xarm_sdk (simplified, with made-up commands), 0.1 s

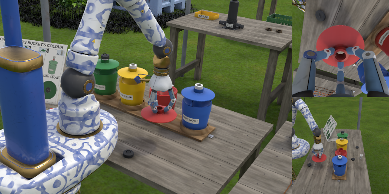R 376 -122 177, 0 0 -100, 100 -5 0, 33, tips 0 -24 145, 21 12 145, -21 13 145. Base. Camera -744 -824 875, 74 51 -44, 58 -81 4
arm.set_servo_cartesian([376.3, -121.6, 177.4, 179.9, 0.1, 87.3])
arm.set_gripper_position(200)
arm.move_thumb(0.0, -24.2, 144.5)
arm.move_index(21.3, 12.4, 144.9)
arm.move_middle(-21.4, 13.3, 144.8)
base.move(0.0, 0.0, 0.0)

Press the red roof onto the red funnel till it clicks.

arm.set_servo_cartesian([376.1, -121.9, 227.4, 179.9, 0.1, 87.9])
arm.set_gripper_position(111)
arm.move_thumb(0.0, 7.2, 125.3)
arm.move_index(-17.7, -10.3, 112.4)
arm.move_middle(17.2, -9.7, 113.2)
base.move(0.0, -0.1, 0.0)
